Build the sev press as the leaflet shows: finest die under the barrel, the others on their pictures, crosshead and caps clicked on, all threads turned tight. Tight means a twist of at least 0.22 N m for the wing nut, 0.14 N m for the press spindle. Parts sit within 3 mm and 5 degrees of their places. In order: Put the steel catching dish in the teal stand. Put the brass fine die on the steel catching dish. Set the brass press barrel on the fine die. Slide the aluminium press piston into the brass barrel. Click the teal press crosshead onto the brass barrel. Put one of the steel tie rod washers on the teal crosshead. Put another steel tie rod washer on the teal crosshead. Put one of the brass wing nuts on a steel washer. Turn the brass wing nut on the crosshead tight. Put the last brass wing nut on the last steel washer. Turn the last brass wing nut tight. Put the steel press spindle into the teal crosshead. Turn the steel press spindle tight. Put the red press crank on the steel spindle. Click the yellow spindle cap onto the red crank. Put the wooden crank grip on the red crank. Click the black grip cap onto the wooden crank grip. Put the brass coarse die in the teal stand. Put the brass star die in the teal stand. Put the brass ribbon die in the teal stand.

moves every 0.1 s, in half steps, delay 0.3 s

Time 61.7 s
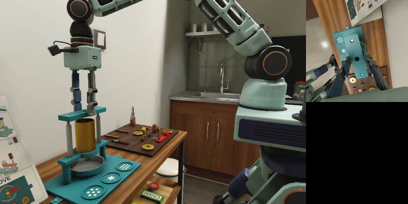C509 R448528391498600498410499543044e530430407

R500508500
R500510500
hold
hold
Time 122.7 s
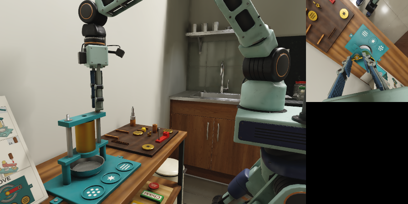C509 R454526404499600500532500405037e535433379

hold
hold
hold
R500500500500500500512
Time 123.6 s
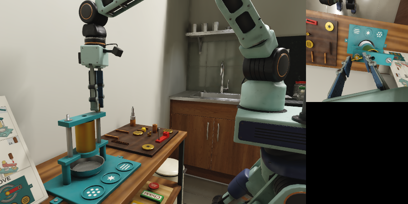C509 R454526404499600500495500400049e535434376

R500500500500424500500
R500500502500406500500
R500500500500394500500e505488524
R500500500498392500500
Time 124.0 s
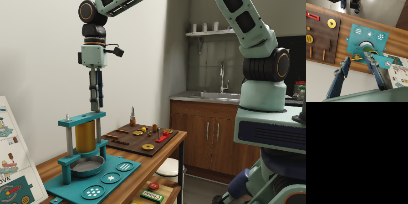C509 R454526404499600500519500402049e535433379

R500500498498392500500
R500500500500392500500
R500500500500392500500
R500500500498390500500
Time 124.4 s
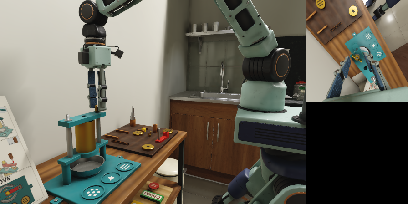C509 R454526404499600500583501444049e536430385

R500500500498392500500
R500500500500392500500
R500500500500390500500e500496520
R500500500500390500500
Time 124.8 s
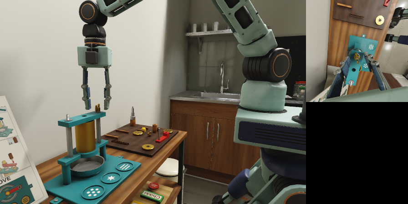C509 R454527404499600499598501522049e536428391

R500500500498394500500
R500500500498392500500
R500498500500392500500
R500500500500390500500
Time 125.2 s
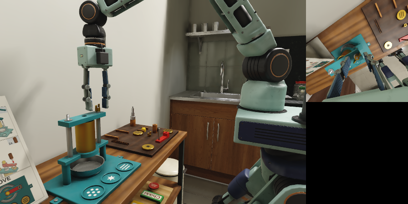C509 R454527404499600500550500587049e536427396

R500500500500392500500
R500500500500392500500
R500500500500392500500e500500518
R500500500500392500500
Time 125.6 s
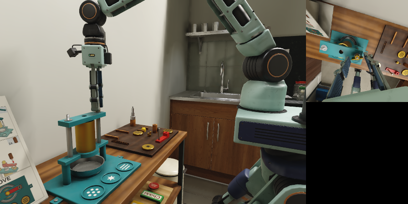C509 R454526404500600500472500596049e536426402

R500500500500392500500
R500500500498390500500
R500500500498392500500
R500502500500390500500
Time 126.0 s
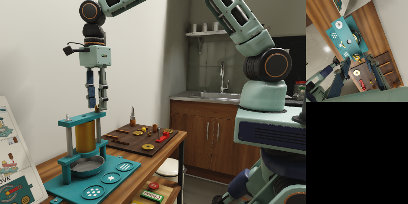C509 R454526404500600500411499545049e536426407

R500502500500394500500
R500500500500390500500
R500498502500392500500e502500518
R502500500500392500500
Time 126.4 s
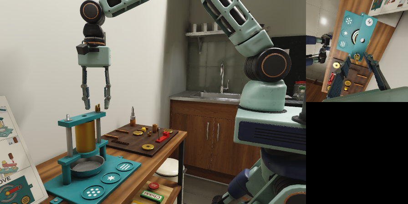C509 R454526404500600501406500465049e536427412

R500500500498400500500
R500500500498412500500
R500500500500440500500
R500500498500472500500
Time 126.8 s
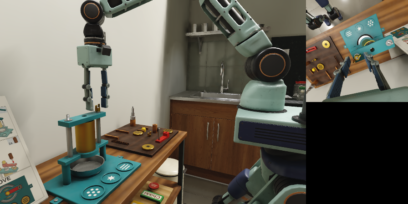C509 R454527404499600501460500408049e536427417

hold
R500500502500500500500
R500500500500500500460
R500500500500500500460
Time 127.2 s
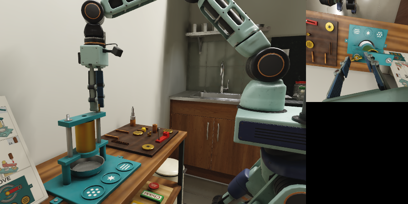C509 R454526404499600500496500400049e535428419

R500500500500500500460
R500500498500500500462
hold
hold
